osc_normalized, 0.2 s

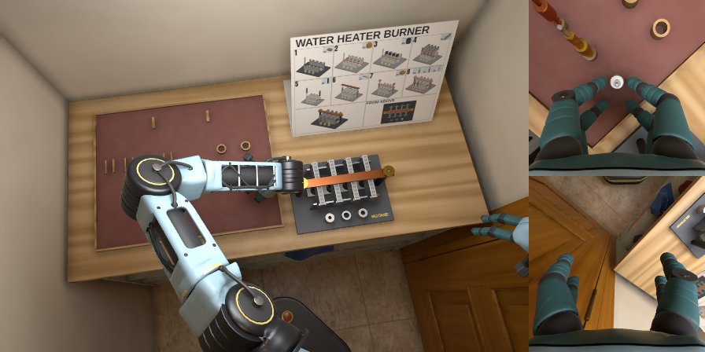R 547 -77 241, 0 0 -100, 0 100 0, 112, tips 19 -66 131, 19 66 131, -19 66 131, -19 -66 131. L 340 446 54, -3 37 -93, 100 8 0, 25, tips 19 20 131, 19 -21 131, -19 -21 131, -19 21 131. Base. Camera 121 231 1077, 22 20 -95, 67 -74 0

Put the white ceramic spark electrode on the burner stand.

[0.000, 0.000, 0.000, 0.000, 0.000, 0.000, -1.00, 0.000, 0.000, 0.000, 0.000, 0.000, 0.000, 0.000, 0.000, 0.000, 0.000, 0.000, 0.000, 0.000, -0.001, -0.006, 0.000, 0.000, 0.000, 0.55, 0.000, 0.000, 0.000, 0.000, 0.000, 0.000, 0.000, 0.000, 0.000, 0.000, 0.000, 0.000, 0.000, 0.000, 0.000]
